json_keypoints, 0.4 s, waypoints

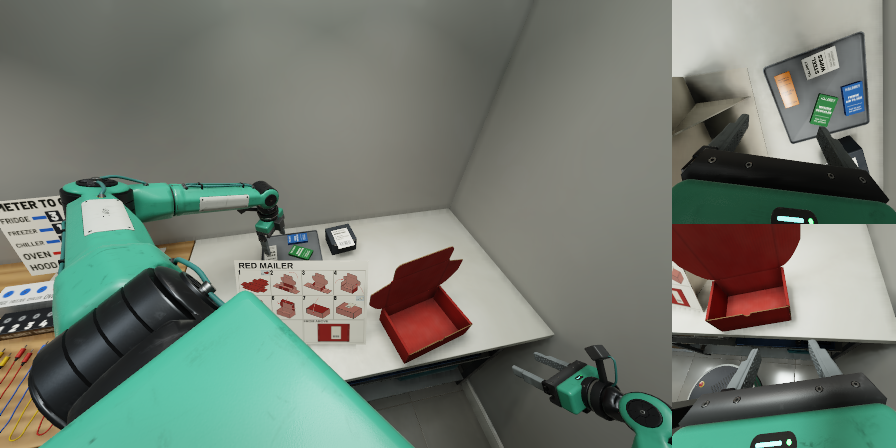R 594 -183 184, 31 63 -71, 89 -45 0, 70. L 441 626 209, -1 0 -100, 93 38 -1, 100. Base. Head 40 42. Camera 118 56 861, 56 48 -68, 65 -76 0
{"right": {"points": [556.1, -259.1, 268.9, 553.4, -163.2, 183.9, 634.1, -203.5, 183.8]}, "left": {"points": [441.9, 626.0, 329.1, 496.4, 648.2, 208.5, 385.1, 602.9, 209.8]}, "base": [0.0, 0.0, 0.000], "head": [0.703, 0.741]}

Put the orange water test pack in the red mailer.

{"right": {"points": [556.3, -259.1, 268.6, 553.6, -163.1, 183.7, 634.3, -203.4, 183.5]}, "left": {"points": [445.0, 625.6, 310.9, 493.1, 654.1, 190.0, 389.9, 601.7, 191.9]}}
